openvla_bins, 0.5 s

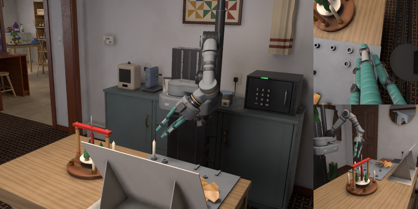R 27 128 1476, -67 68 31, -22 -58 78, 32. Base. Camera 675, 2 -96 -27

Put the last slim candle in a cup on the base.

116 141 133 128 128 128 64 128 128 128
